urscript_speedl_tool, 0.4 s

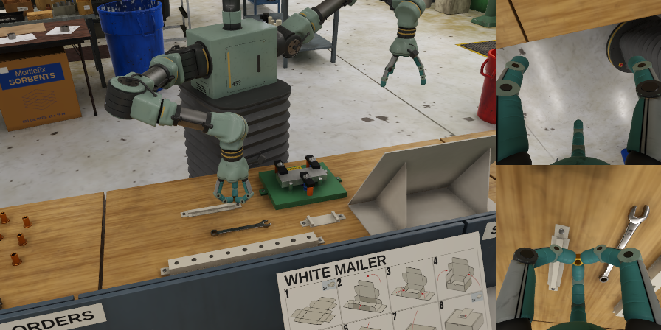R -61 743 1027, -1 100 0, -4 0 -100, 8, tips 0 -13 132, 10 6 132, -10 6 132. L 527 553 1490, 0 100 0, -83 0 -56, 142, tips 0 82 147, 71 -41 147, -71 -41 147. Base. Camera 788, -2 52 86, 100 3 0

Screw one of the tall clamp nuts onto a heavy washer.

speedl(in_tool([0.181, -0.130, -0.044, 0.00, 0.00, -0.59]), a=5) # right
rq_move(255) # right
set_thumb([0.000, 0.000, 0.000]) # right
set_index([0.000, 0.000, 0.000]) # right
set_middle([0.000, 0.000, 0.000]) # right
speedl(in_tool([0.000, -0.001, 0.001, 0.00, 0.00, 0.00]), a=5) # left
rq_move(0) # left
set_thumb([0.000, 0.000, 0.000]) # left
set_index([0.000, 0.000, 0.000]) # left
set_middle([0.000, 0.000, 0.000]) # left
set_base([0.000, 0.000, 0.000])
